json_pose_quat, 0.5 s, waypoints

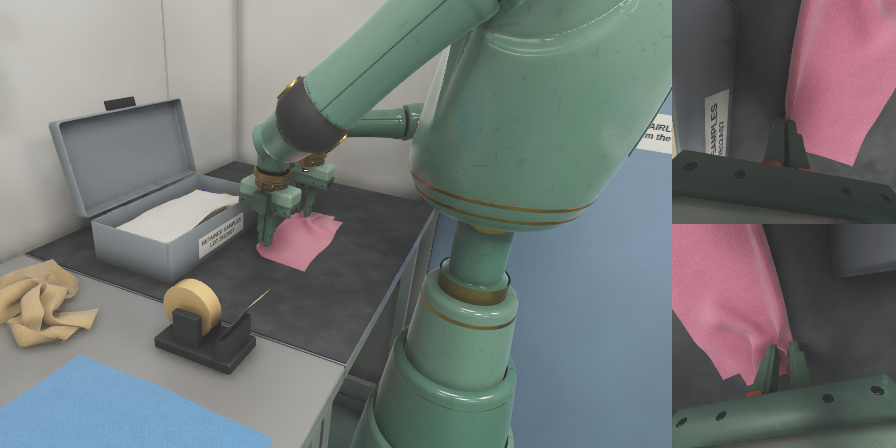R 396 -158 22, 8 0 -100, 99 -7 8, 14. L 410 17 22, 9 -1 -100, -99 8 -9, 3. Base. Camera 57 779 455, 24 -88 -42, -95 -30 9
{"right": {"position": [0.396, -0.158, 0.022], "rotation": [0.029, 0.731, 0.681, 0.030], "gripper": 0.014}, "left": {"position": [0.410, 0.017, 0.022], "rotation": [0.029, -0.678, 0.733, -0.034], "gripper": 0.003}, "base": [0.000, 0.000, 0.000]}

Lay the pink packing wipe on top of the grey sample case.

{"right": {"position": [0.395, -0.158, 0.037]}, "left": {"position": [0.408, 0.017, 0.020], "rotation": [0.027, -0.679, 0.733, -0.033], "gripper": 0.005}}
